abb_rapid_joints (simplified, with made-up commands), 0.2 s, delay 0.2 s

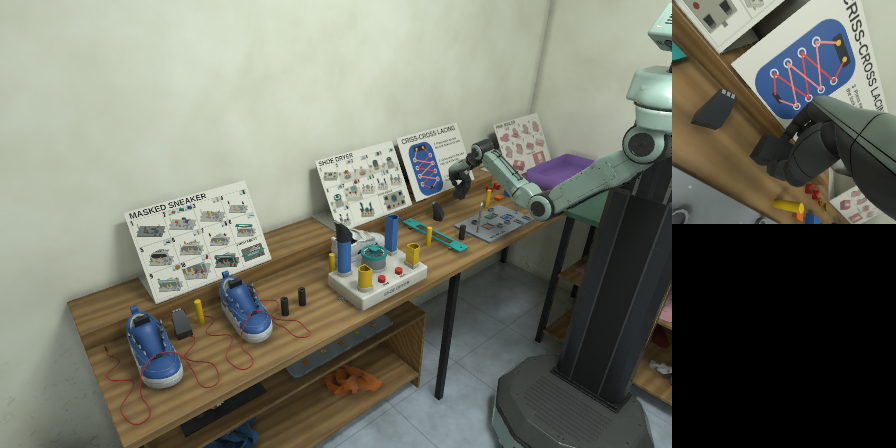R joints 96 35 81 -14 -77 -13, -52 -708 136, -35 0 -94, -3 -100 1, 22, tips 24 26 149, 22 81 150, 8 53 76, -13 51 68. Torso joints 632. Base. Camera 1539 422 952, -54 -70 -47, -79 62 -1
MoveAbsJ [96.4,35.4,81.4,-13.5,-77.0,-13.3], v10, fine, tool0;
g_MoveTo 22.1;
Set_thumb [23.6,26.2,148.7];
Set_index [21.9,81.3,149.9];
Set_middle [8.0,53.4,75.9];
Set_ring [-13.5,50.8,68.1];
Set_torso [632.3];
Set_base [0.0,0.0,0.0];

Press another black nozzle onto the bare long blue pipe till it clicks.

MoveAbsJ [87.2,34.8,89.3,-18.9,-86.7,-7.8], v300, fine, tool0;
g_MoveTo 7.1;
Set_thumb [29.1,64.4,135.7];
Set_index [25.9,47.3,136.9];
Set_middle [8.0,53.4,75.7];
Set_ring [-13.4,52.0,67.9];
